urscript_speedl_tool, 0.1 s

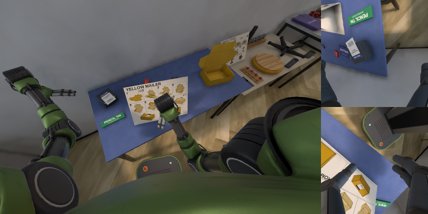R 18 687 276, -9 96 -28, -28 -30 -91, 75, tips 0 -47 146, 12 45 147, -12 46 147. L -600 623 393, 49 87 10, -85 50 -18, 126, tips 0 101 128, 12 -102 129, -12 -101 130. Base. Camera 825, 0 87 49, 100 0 0

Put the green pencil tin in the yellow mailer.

speedl(in_tool([-0.247, 0.058, 0.024, 0.12, 0.00, -0.81]), a=5) # right
rq_move(102) # right
set_thumb([0.000, 0.000, 0.000]) # right
set_index([0.000, 0.000, 0.000]) # right
set_middle([0.000, 0.000, 0.000]) # right
speedl(in_tool([0.000, 0.000, 0.000, 0.00, 0.00, 0.00]), a=5) # left
rq_move(0) # left
set_thumb([0.000, 0.000, 0.000]) # left
set_index([0.000, 0.000, 0.000]) # left
set_middle([0.000, 0.000, 0.000]) # left
set_base([0.000, 0.000, 0.00])
